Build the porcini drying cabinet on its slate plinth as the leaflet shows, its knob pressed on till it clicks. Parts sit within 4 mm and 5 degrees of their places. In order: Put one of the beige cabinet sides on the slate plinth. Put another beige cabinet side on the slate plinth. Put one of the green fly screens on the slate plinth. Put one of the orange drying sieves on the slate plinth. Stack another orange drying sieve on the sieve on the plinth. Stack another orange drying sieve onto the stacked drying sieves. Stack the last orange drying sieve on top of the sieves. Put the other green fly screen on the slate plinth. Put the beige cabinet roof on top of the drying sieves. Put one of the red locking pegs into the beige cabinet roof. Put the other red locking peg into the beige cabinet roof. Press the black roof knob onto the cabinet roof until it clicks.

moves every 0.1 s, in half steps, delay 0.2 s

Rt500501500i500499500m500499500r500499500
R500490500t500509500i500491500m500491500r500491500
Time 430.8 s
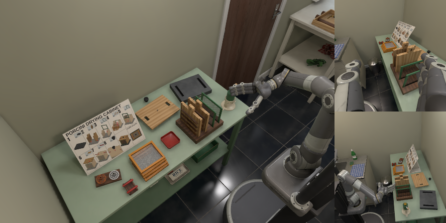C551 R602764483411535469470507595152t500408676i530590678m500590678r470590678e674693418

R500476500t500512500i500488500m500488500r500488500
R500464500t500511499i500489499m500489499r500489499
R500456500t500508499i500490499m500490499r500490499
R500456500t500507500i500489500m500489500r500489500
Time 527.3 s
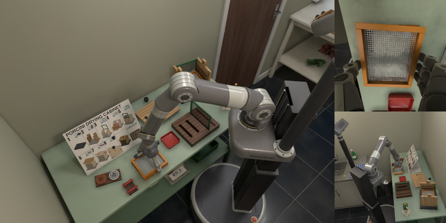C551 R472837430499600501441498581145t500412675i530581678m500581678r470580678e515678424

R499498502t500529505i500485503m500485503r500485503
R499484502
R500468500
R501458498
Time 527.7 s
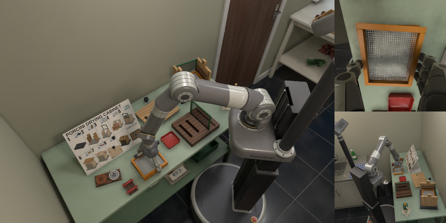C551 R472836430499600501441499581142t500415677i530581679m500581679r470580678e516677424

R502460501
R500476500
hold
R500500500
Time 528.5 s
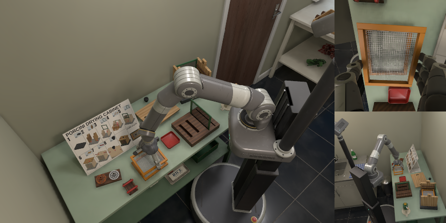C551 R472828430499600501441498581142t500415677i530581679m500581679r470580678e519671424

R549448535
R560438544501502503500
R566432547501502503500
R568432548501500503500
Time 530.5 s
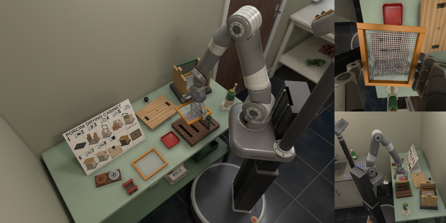C551 R543788494498600500448499586142t500415677i530581679m500581679r470580678e573630462

R545500597501504498500
R543500598503504499500
R540498599503506499500
R538500598502506501500
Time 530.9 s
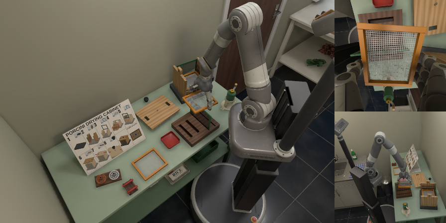C551 R554788515499600500451499587142t500415677i530581679m500581679r470580678e576633473

R537510595502504501500
R537524588502504501500
R523554558500504500500
R507578529
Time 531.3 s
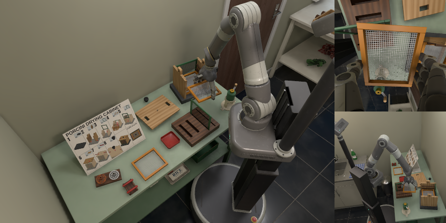C551 R562790537499600501454499589142t500415677i530581679m500581679r470580678e578639486

R494566520501500498500
R488540523
R491516516
R498504504
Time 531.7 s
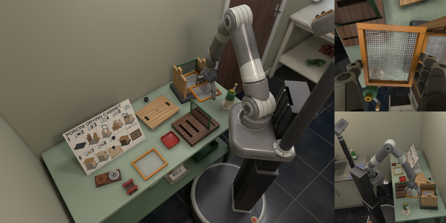C551 R564803545499600500456500590142t500415677i530581679m500581679r470580678e574649497

hold
hold
hold
hold
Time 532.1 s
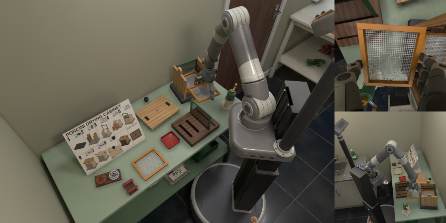C551 R563805546499600500456500590142t500415677i530581679m500581679r470580678e574650498

R496498507
R491498516
R489498524
R488500527
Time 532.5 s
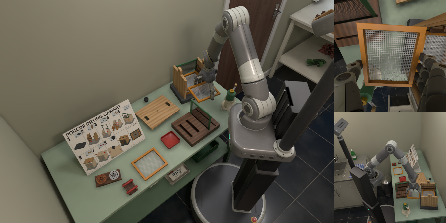C551 R562805548499600500456499590142t500415677i530581679m500581679r470580678e574650498

R482500538t500527505m500484503r500484503
R476500549
R471500557
R471500559
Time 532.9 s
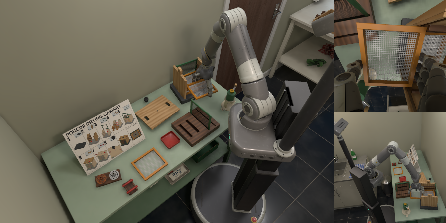C551 R558805556499600500456500590142t500415677i530581679m500580679r470580678e571654501

R472500560
R473500558
R474502552
R476506544
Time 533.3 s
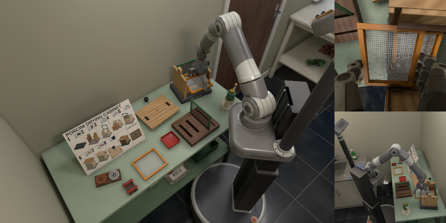C551 R552805569500600500456500590142t500415677i530581679m500580679r470580678e568662506

R482508533
R489508524
R495506513
hold
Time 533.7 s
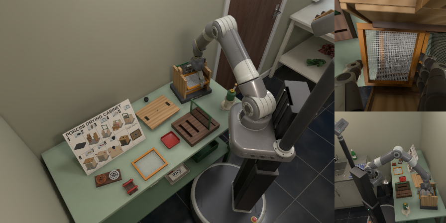C551 R548806578500600500456500590142t500415677i530581679m500580679r470580678e566668510

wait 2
Rt500520504i500489502m500488502r500488502
Rt500507502i500496501m500496501r500496501
Rt500499500i500501500m500501500r500501500
Rt500498500i500503500m500503500r500503500
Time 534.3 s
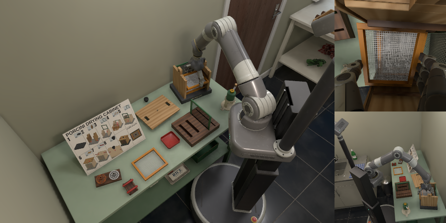C551 R547807578499600500456499590142t500415676i530580679m500580678r470580678e566668510

Rt500498500i500504500m500504500r500504500
Rt500497500i500504500m500504500r500504500
Rt500497500i500504500m500504500r500505500
Ri500503500m500503500
Rm500502500
hold
R500498500502500501500
R501494498507500504500
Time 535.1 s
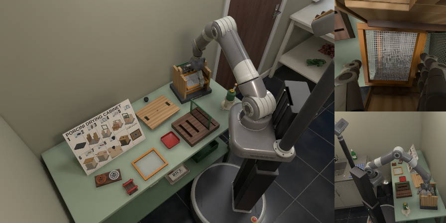C551 R547807578499600500456499590152t500409676i530588678m500588678r470588678e566668510

R503488495514500508500
R505480491521500511500
R506474489527500512500
R505472487529502513500
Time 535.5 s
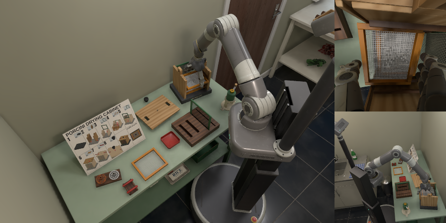C551 R548804577494599510456488589152t500409676i530588678m500588678r470588678e570662507

R501474485529502513500
R500476484531500514500
R496478482531498514500
R496480482529500513500
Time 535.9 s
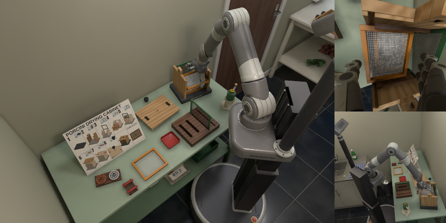C551 R548799575484593533459463584152t500409676i530588678m500588678r470588678e579651501

R495484488523500512500
R490490506514500508500
R486496522
R483500527502498501500
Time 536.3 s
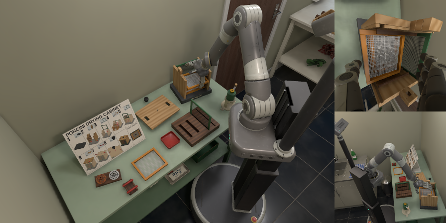C551 R547795572477585548463447576152t500409676i530588678m500588678r470588678e587649501

R488500527
R491498525t500501500
R490498522
R492500511
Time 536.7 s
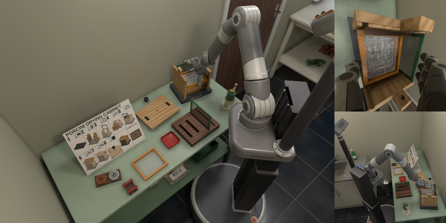C551 R544795578476584549463445575152t500409676i530588678m500588678r470588678e587650503

hold
hold
hold
hold
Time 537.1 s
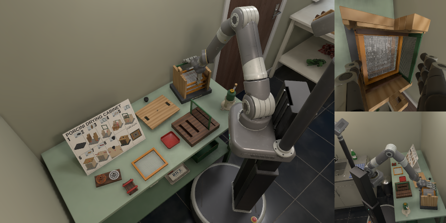C551 R543794581476584549463445575152t500410676i530588678m500588678r470588678e585651503

R499482502
R497466505
R489472521
R478490541
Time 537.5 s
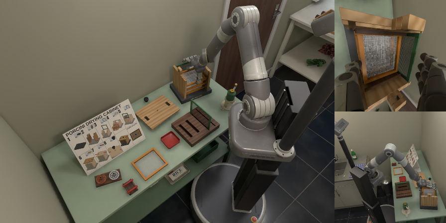C551 R542792581476584549463445575152t500410676i530588678m500588678r470588678e586651503

R478508545
R483514536
R492516514
R501516498
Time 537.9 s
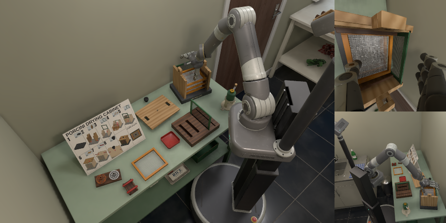C551 R538791590476584549463446575152t500410676i530588678m500588678r470588678e581653504

R505512491
R505504491
R504500493t500499500
hold
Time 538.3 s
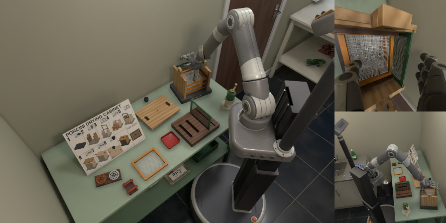C551 R538794589476584549463445575152t500410676i530588678m500588678r470588678e582654505

hold
hold
R498480504
R495458502
R492448482
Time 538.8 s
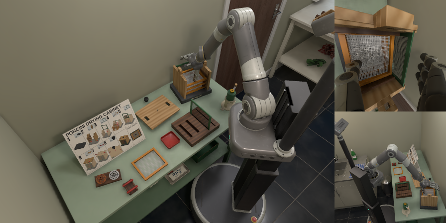C551 R539793588476584549463446575152t500410676i530588678m500588678r470588678e582654505

R486450454498500499500t500498500i500502500m500502500r500502500
R475468428496500500500
R464490410494500499500i500502500
R458502405492498498500
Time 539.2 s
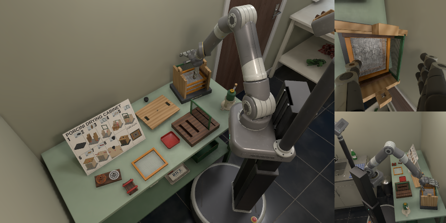C551 R536782582476584548463446575152t500408676i530590678m500590678r470590678e579644494

R456502404490498497500
R459500403488496496500
R459498403486494497500
R458498405486494497500
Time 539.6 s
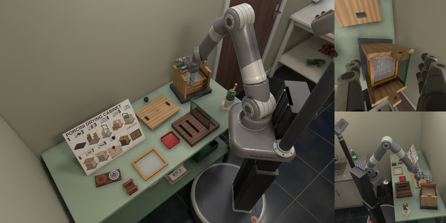C551 R527782560476587543461451578152t500407676i530591678m500590678r470590678e571639482

R458500405484494496500
R458500405484492496500
R458500405484492496500
R458500405485494494500
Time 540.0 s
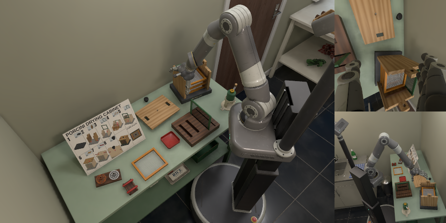C551 R518782538477592531456461581152t500407676i530591678m500590678r470590678e565636470

R459500403486494492500
R457500402488494493500
R458500405488494493500
R460500406489494492500
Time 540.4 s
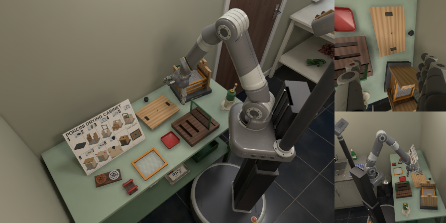C551 R509782517479596520450472582152t500407676i530591678m500590678r470590678e559635458

R457502407490494493500
R456506404490494493500
R459512403491496491500
R460522406493496492500
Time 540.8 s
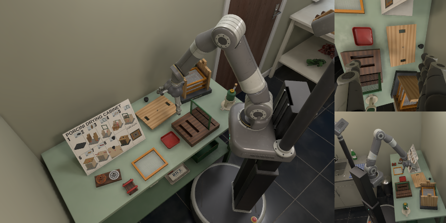C551 R501782498483598513446480582152t500407676i530591678m500590678r470590678e556635450

R459532408494496494500
R461540411494496494500
R462546414496498495500
R463552417496498495500
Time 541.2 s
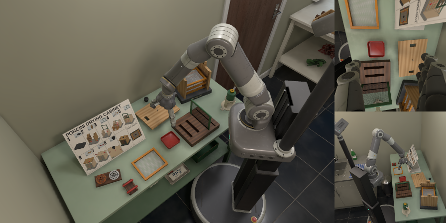C551 R491788474490599507442488581152t500407676i530591678m500590678r470590678e546640438

R465556418
R466558420497500496500
R467558421497500496500
R466560420496500498500e457552454
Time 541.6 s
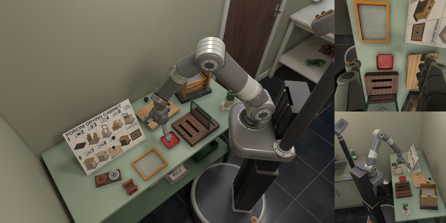C551 R483800455494600505441493581152t500407676i530591678m500590678r470590678e535649429

R466560420496498498500
R467558421497498496500
R471554428497500496500
R477542442
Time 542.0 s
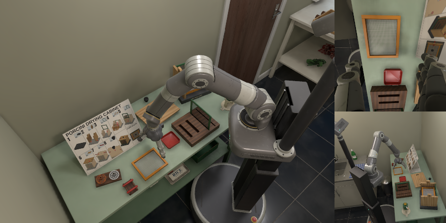C551 R477812439496600503441496580152t500407676i530591678m500590678r470590678e528658421

R482530461498500499500
R490514481
R498504495
hold
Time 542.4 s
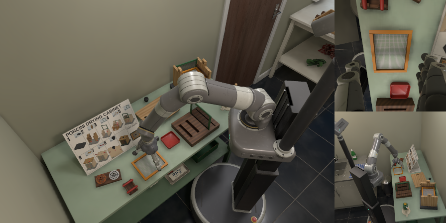C551 R471822426500600502441498581152t500407676i530591678m500590678r470590678e522669412

hold
hold
R497502501500498500500
R495516504500494500500
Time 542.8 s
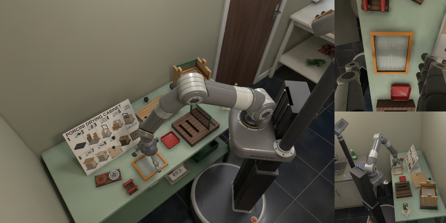C551 R471822425499600501441498581152t500407676i530591678m500590678r470590678e522669412

R494532508499492502500
R494544506
R498548504500498500500
R500546500
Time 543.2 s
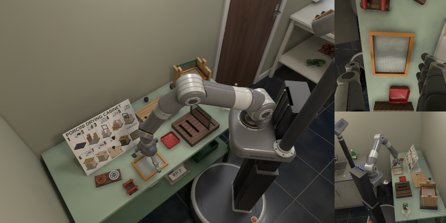C551 R470826426499600501438498578152t500407676i530591678m500590678r470590678e520672414

R500540500
R500532500
R502526501
R500514500
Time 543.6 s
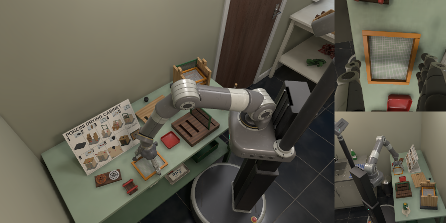C551 R470836426499600501437498578152t500407676i530591678m500590678r470590678e516680415

R500504500
hold
hold
Rt500509500i500491500m500492500r500492500
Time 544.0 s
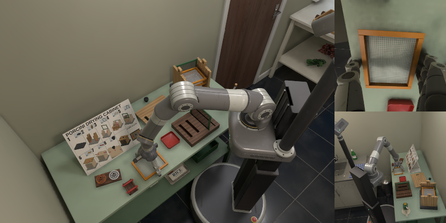C551 R470840427499600501437499578152t500407676i530591678m500590678r470590678e515683416

Rt500512500i500488500m500488500r500488500
Rt500512500i500489500m500489500r500489500
R500502500t500509500i500490499m500489499r500489499
Rt500504503i500499501m500499501r500499501
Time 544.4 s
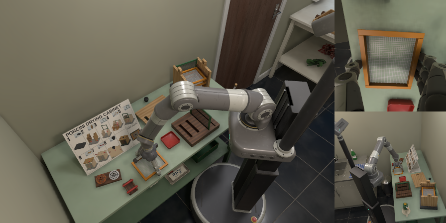C551 R470840426499600501437499578145t500413676i530582678m500582678r470582678e515683416

Rt500515506i500495503m500495503r500495503
Rt500527508i500491504m500491504r500491504
Rt500528506i500488503m500487503r500488503
R499492502t500528505i500485503m500485503r500486503
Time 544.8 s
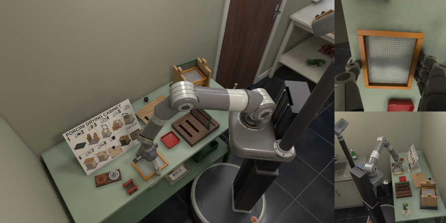C551 R470840426499600501437499578144t500414676i530581679m500581679r470581679e515683416

R499476502
R500464500
R503458499r500486502
R500466500
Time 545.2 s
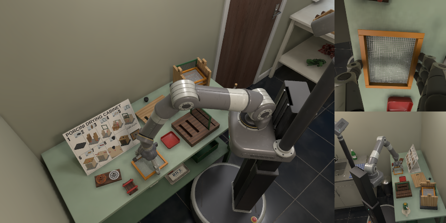C551 R470836427499600501437499578142t500415677i530581679m500581679r470581679e515681416

R499484502
hold
hold
hold
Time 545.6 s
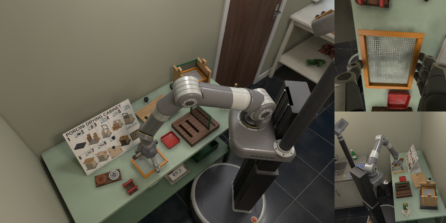C551 R470831427499600501437498578142t500415677i530581679m500581679r470580678e518675415

R513486514
R525470529499500502500
R538454543500500504500
R549446553
R553440558501502503500
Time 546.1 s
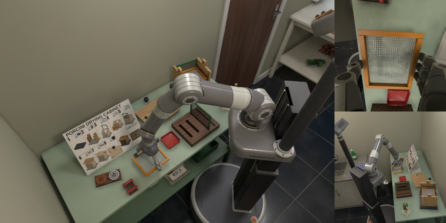C551 R474826431497600501437498578142t500415677i530581679m500581679r470580678e521668419

R554440561
R555440562502500501500
R554440561502500501500
R555440559501502503500
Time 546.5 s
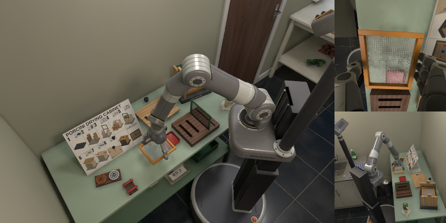C551 R484815442495600501438496578142t500415677i530581679m500581679r470580678e528657427

R555440559
R555442562502500501500
R554444563502502501500r500485503
R556448564502502501500
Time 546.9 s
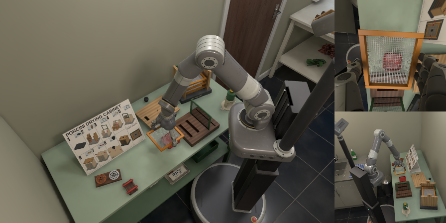C551 R496801456492600502438494578142t500415677i530581679m500581679r470580678e541644436

R560456566502502501500
R562466570501504498500
R563472573501506498500
R562482574501506498500
